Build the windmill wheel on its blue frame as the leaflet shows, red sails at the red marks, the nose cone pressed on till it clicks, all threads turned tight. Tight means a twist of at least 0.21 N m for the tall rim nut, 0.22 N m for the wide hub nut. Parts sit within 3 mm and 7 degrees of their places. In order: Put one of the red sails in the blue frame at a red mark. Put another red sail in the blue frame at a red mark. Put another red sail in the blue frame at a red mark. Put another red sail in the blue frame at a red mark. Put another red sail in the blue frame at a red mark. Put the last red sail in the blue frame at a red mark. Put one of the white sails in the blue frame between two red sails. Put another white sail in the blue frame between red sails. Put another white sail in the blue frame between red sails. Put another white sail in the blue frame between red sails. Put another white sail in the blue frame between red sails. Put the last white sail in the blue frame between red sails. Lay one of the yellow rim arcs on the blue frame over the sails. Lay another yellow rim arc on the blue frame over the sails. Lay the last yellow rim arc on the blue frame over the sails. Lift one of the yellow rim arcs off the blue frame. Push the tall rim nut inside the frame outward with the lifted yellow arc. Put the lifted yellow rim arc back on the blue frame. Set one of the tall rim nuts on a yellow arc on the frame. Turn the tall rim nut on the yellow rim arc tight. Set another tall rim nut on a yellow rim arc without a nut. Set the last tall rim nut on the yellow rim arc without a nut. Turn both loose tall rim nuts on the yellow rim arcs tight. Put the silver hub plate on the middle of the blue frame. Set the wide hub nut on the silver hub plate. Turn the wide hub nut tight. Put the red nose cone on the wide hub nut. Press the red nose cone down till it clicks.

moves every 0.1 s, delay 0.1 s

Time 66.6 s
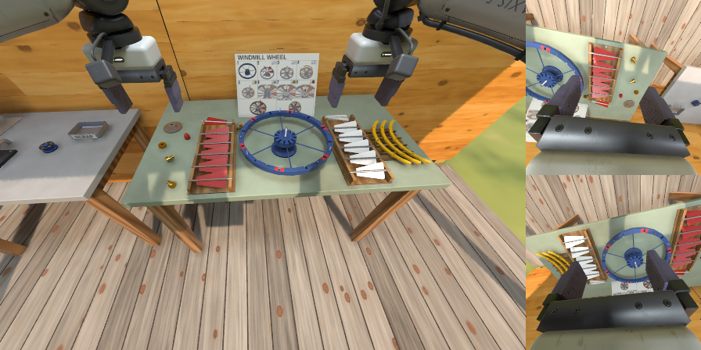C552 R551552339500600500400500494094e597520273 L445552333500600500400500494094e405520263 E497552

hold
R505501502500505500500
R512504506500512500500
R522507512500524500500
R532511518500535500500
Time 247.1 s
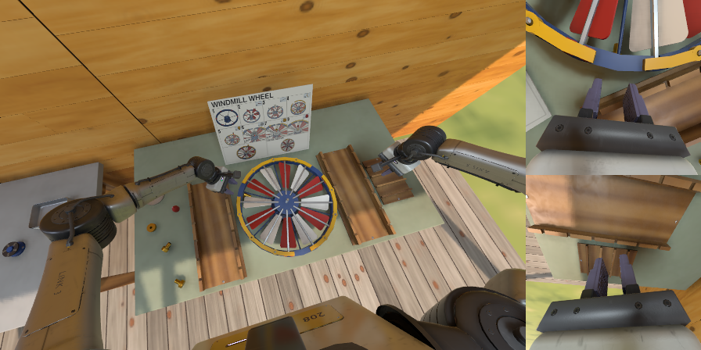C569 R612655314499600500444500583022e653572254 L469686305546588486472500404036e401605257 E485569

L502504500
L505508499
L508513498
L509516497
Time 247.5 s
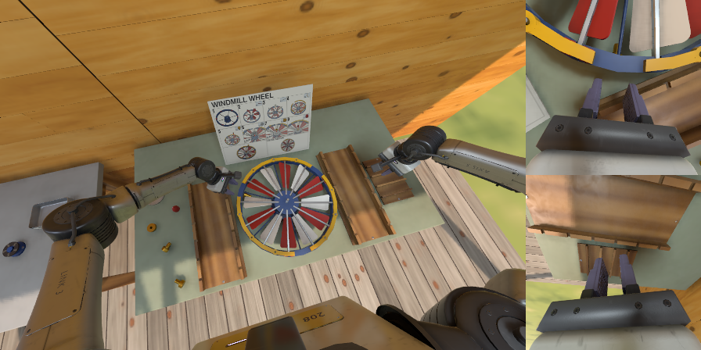C569 R612655314499600500444500583022e653572254 L470688305546588486471500404036e402607257 E485569

L510518497
L510517497499500500500
L508514498
L506511498
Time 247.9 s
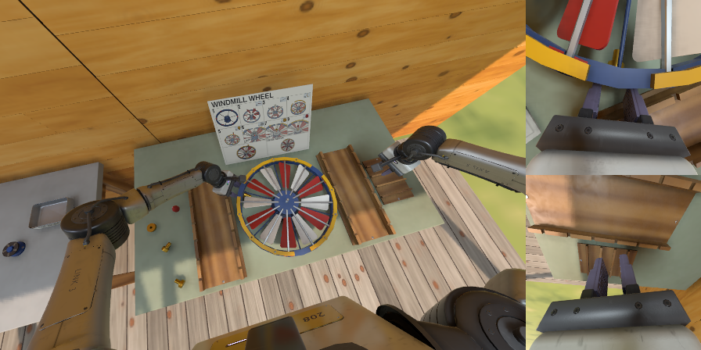C569 R612655314499600500444500583022e653572254 L474695304546587486472499404036e407612258 E485569

hold
hold
L500500500
hold
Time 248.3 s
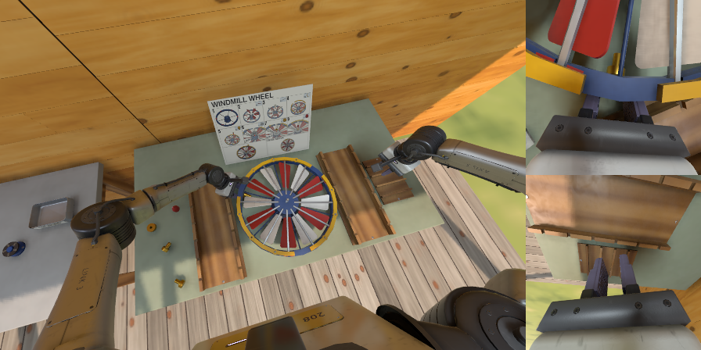C569 R612655314499600500444500583022e653572254 L475697303546587486471499404036e408613258 E485569

hold
L502501499500500498500
L503502499499500496500
L504503499499501495500
L505503500499501496500
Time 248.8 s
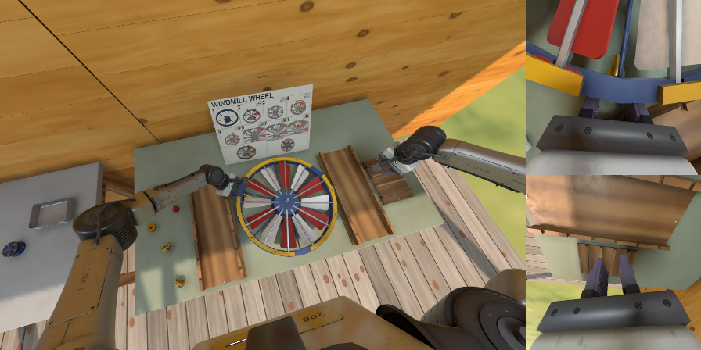C569 R612655314499600500444500583022e653572254 L476698303550585485471500404036e409615257 E485569

L504503500
L503502499500500499500
L502502499
L501502500
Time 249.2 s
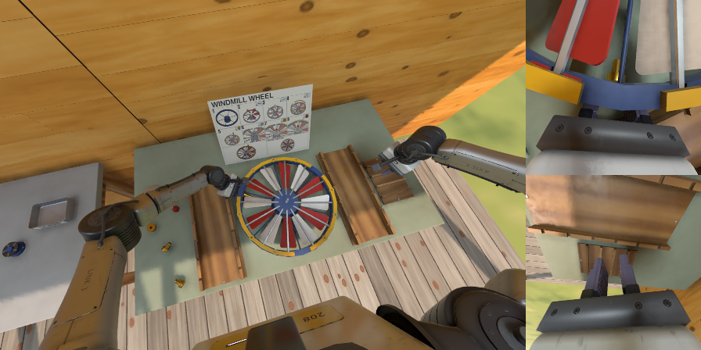C569 R612655314499600500444500583022e653572254 L477699302552584484471500404036e410616256 E485569

hold
L501501500
hold
hold
L502501501500500500497
L503501501499500499500
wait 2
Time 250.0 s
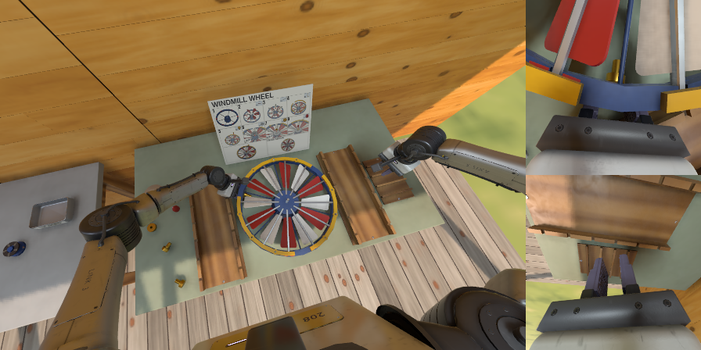C569 R612655314499600500444500583022e653572254 L477699303552584484471500404035e410616256 E485569

hold
L502502499500500500497
hold
L501502499500500500497
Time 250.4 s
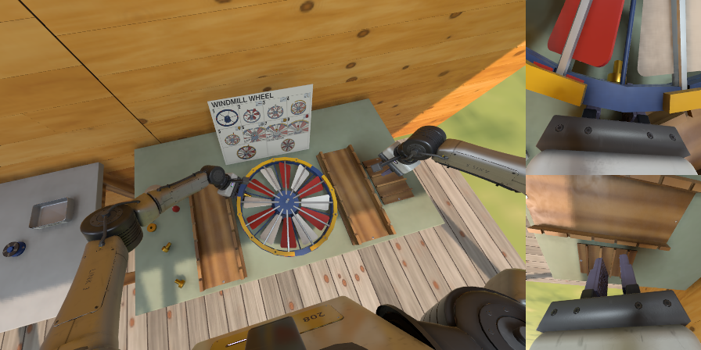C569 R612655314499600500444500583022e653572254 L478699303552584484471500404029e410617256 E485569

hold
L501502498500500500497
hold
L501502498499501500497
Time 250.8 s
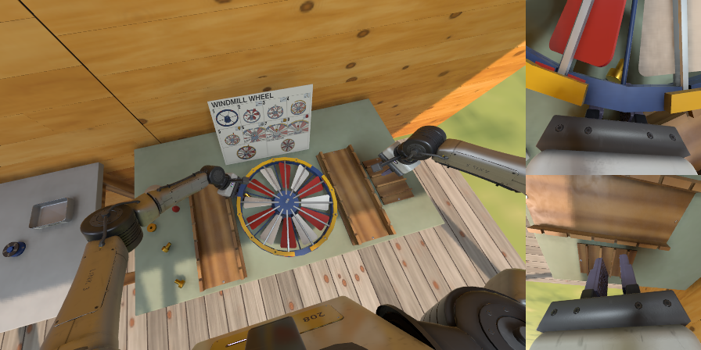C569 R612655314499600500444500583022e653572254 L478699303553584484471500404024e410617256 E485569

hold
L501502498500500501497
hold
L501501497499500500497
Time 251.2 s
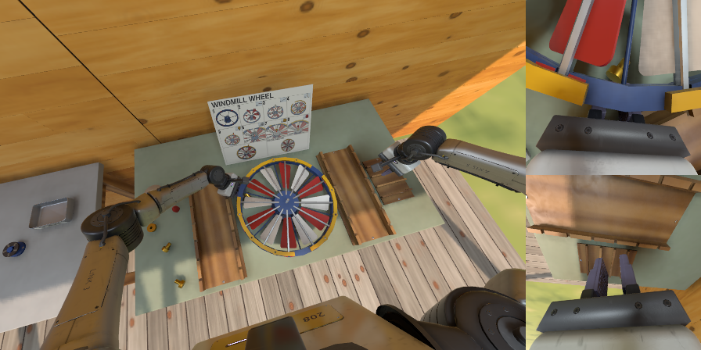C569 R612655314499600500444500583022e653572254 L478699303552584484471500404020e410617256 E485569

hold
L502502498500500501497
L502502498500500501500
L502501498499500500497
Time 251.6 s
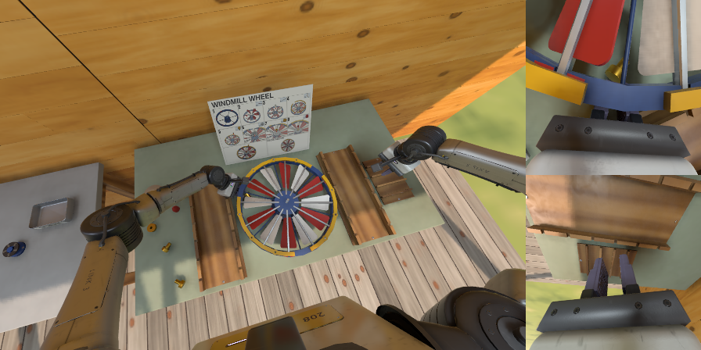C569 R612655314499600500444500583022e653572254 L477699303552584484471500404015e410617256 E485569

hold
L502502498500500501497
hold
L502501498499500500497
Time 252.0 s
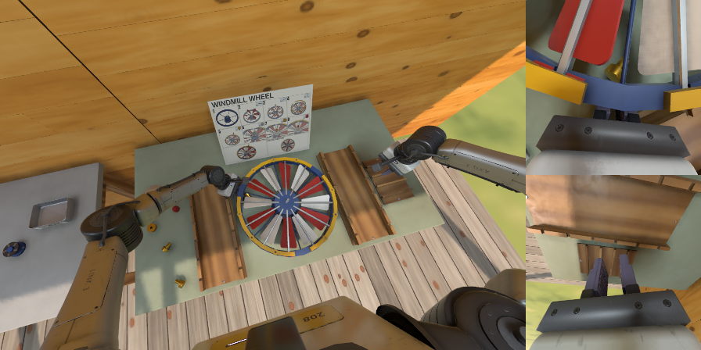C569 R611655314499600500444500583022e653572254 L477699303552584484471500404011e410617256 E485569

L502501498499500500500
L503501498499500500497
hold
hold
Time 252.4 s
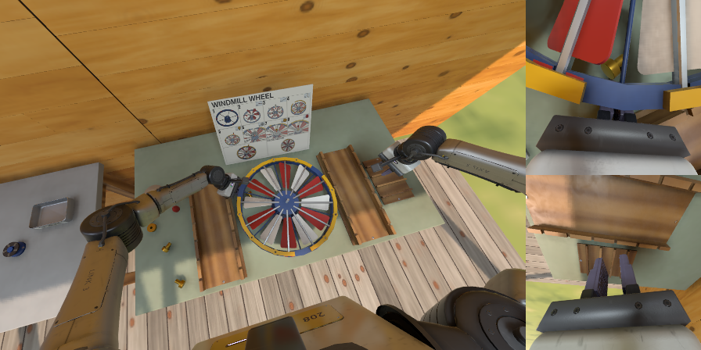C569 R611655314499600500444500583022e654572254 L477699303553584484471500404000e410617256 E485569

L503502499
hold
hold
hold
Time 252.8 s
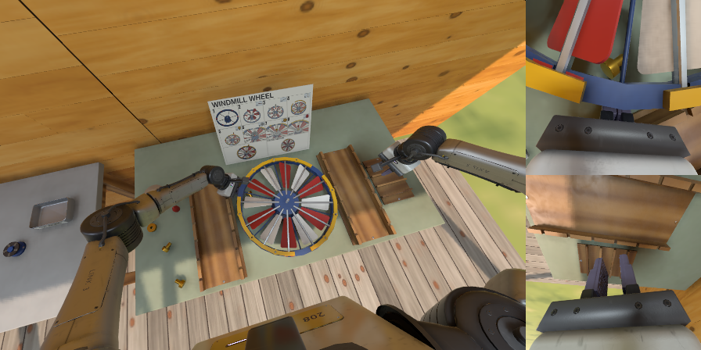C569 R611655314499600500444500583022e653572254 L477699303553584484471500404000e410617256 E485569

hold
hold
hold
hold
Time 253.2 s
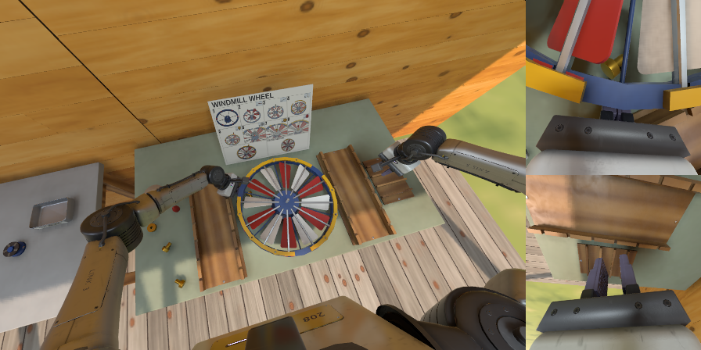C569 R611655314499600500444500583022e653572254 L477699303553584484471500404000e410617256 E485569

L501500499500500501526
L499497500
L495492501
L491487503
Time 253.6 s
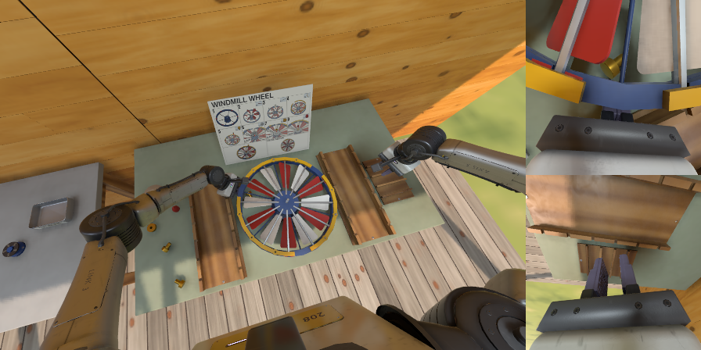C569 R612655314499600500444500583022e653572254 L477699303552584484471500404000e410616256 E485569

L489483505500500500500e489487502
L487483504e488486501
L487482504
L487482504
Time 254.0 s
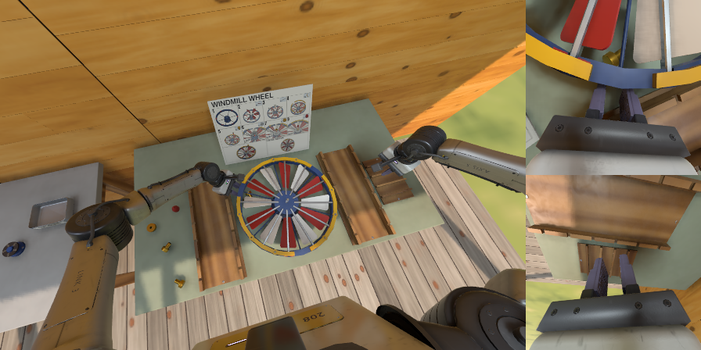C569 R612655314499600500444500583022e653572254 L472692304552584484471500404026e404611256 E485569

L489484504
L492487502500501500500
L497490497500507501500
L502490491501515502500
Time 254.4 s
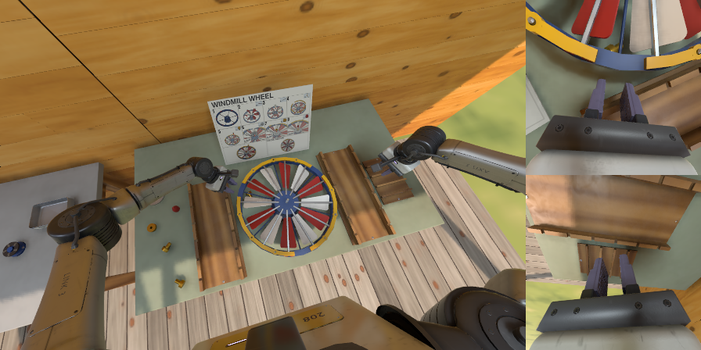C569 R612655314499600500444500583022e653572254 L468686305552584483470500405026e401607256 E485569

L508486482502528504500
L511481475503539505500e509481517
L512479471505547506500e512478520
L512481470506551505500e515479520
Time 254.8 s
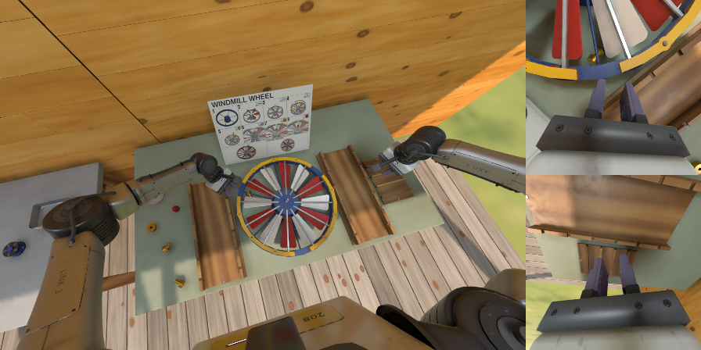C569 R612655314499600500444500583022e653572254 L471680299539587470439500421026e403603260 E485569

L512487469507553504500e518483519
L513493470508553503500e520486517
L513498471509553502500e520489515
L513500472508553500500e521490514
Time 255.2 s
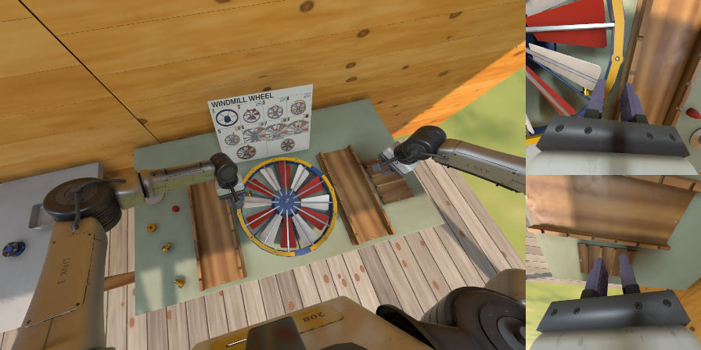C569 R612655314499600500444500583022e653572254 L476675286504593463400500491026e411595269 E485569

L513501473508552498500e520491513
L514500474507552496500
L515500474507552495500
L517500473506552494500
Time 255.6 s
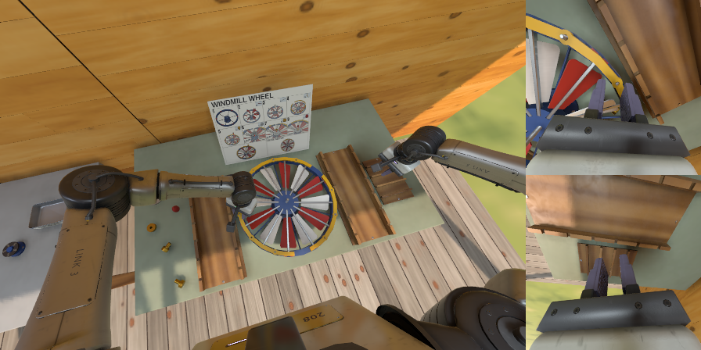C569 R612655314499600500444500583022e653572254 L482675275484597479421500561026e419592273 E485569

L518500473505551493500e518492509
L518500473503551492500e518491509
L517500473501552491500e517491508
L518501471500552491500e518494507
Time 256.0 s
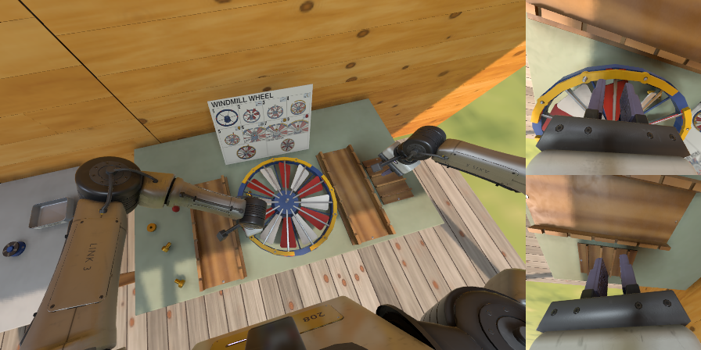C569 R612655314499600500444500583022e653572254 L489675264486599497482500598026e426589277 E485569

L517500472499549491500e519492507
L516500474498545493500e519492507
L512500481497534495500
L508500488498522497500
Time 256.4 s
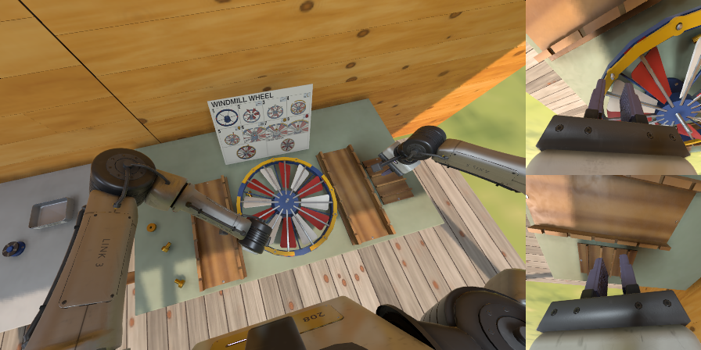C569 R612655314499600500444500583022e653572254 L496675253497600501548500588026e433586279 E485569

L504500494499511498500
hold
hold
hold
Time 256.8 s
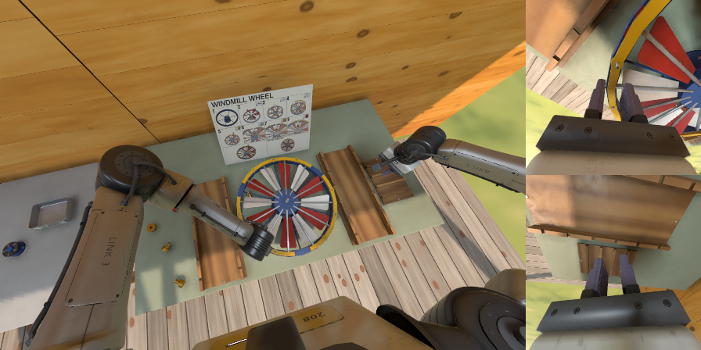C569 R612655314499600500444500583022e653572254 L497675250499600500560500580026e435585280 E485569

L498507501e492511496
L497515501499500499500e485523491
L497518501e483529488
L498516501e486527488
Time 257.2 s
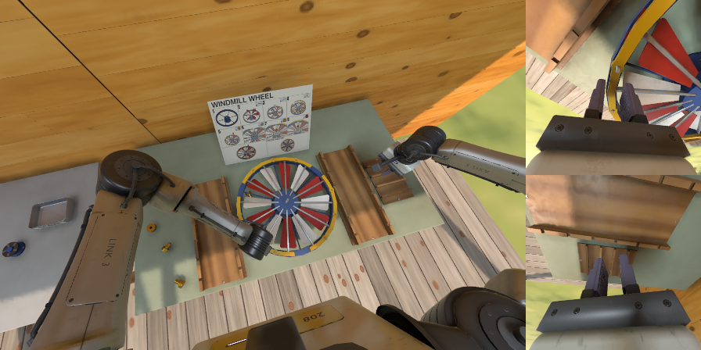C569 R612655314499600500444500583022e653572254 L496679251500600499560501580026e430593277 E485569

L500510501500499500500e492518492
L500504500e497508496
hold
hold
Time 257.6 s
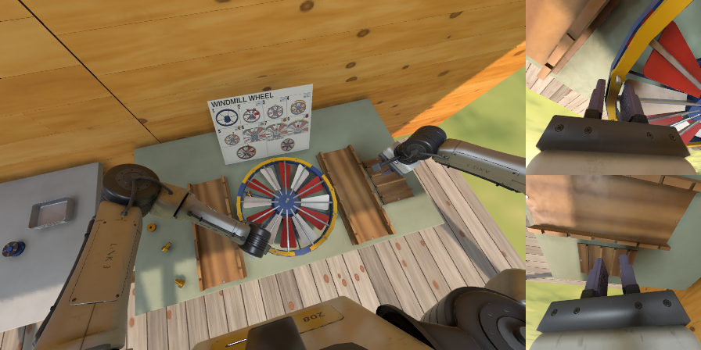C569 R612655314499600500444500583022e653572254 L496682251500600499559501580026e428597275 E485569

L500500500500500500474
hold
hold
hold
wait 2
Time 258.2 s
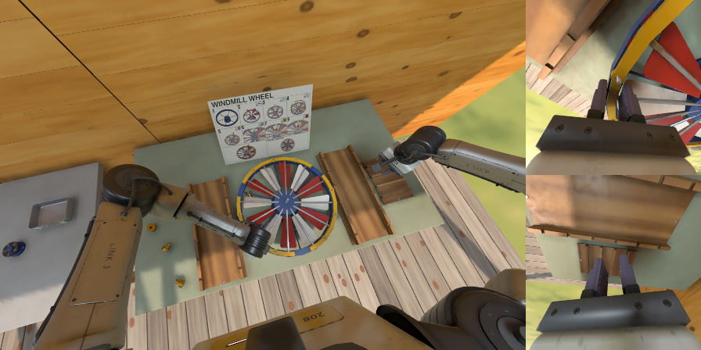C569 R612655314499600500444500583022e653572254 L496682251500600499559500580014e428597275 E485569

hold
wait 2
L500497500
L500493500
L500487500
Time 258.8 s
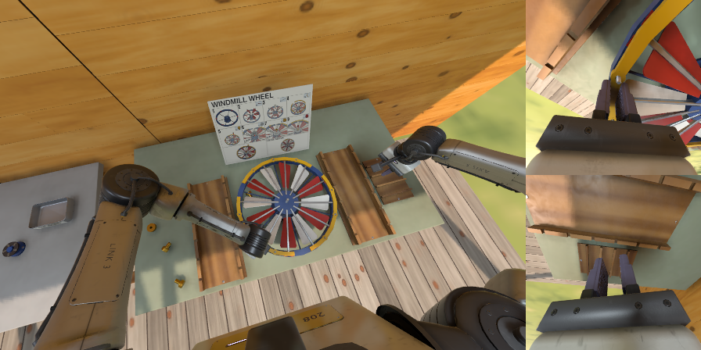C569 R612655314499600500444500583022e653572254 L496682251500600499560501580013e428597275 E485569

L499482500
L496477497498502499500
L492474492495504498500
L485475483491507497500
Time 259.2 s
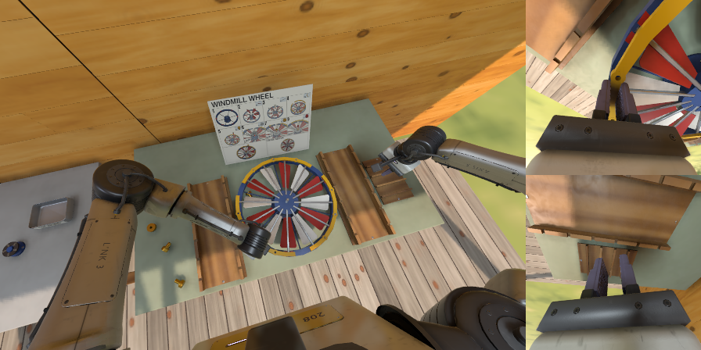C569 R612655314499600500444500583022e653572254 L496675250501600498560501580013e426592276 E485569

L479477475486510496500
L474478470484511495500
L473478469483511496500
L473479470483510497500
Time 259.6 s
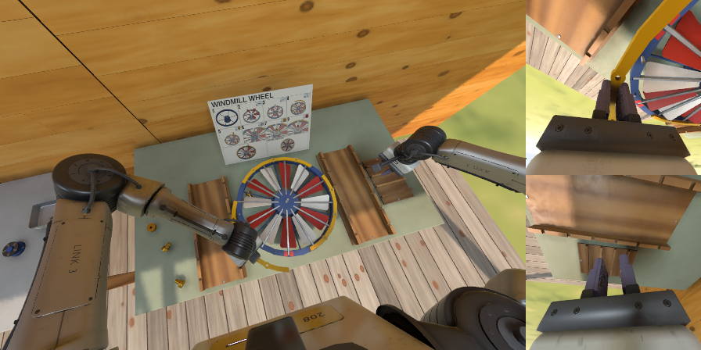C569 R612655314499600500444500583022e653572254 L486664240506597478571511569013e413582273 E485569

L476482473484510497500
L482493479487507498500e479500489
L489505487492504500500e485517488
L496516494e492523491
